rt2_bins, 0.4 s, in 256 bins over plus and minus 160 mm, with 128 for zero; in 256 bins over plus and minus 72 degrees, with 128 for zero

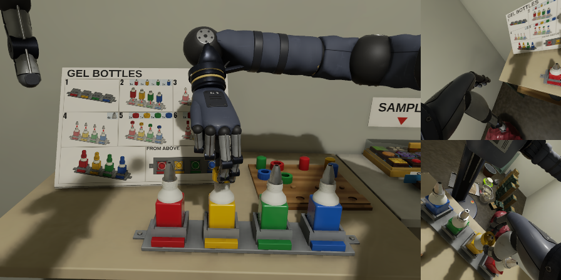R 515 -76 134, 0 0 -100, -81 59 0, 28, tips 14 25 124, 24 68 126, 6 68 125, -11 43 56, -22 42 51. L 523 227 323, 0 0 -100, -100 0 0, 96, tips 15 12 123, 21 -106 124, 4 -106 125, -13 -107 122, -28 -104 102. Base. Camera 201 323 351, 62 -72 -31, -75 -66 2

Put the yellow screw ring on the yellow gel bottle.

0 128 128 123 128 128 128 218 128 128 128 128 128 128 128 128 128 128 128 128 128 128 128 128 128 128 128 128 128 0 128 128 128 128 128 128 128 128 128 128 128 128 128 128 128 128 128 128
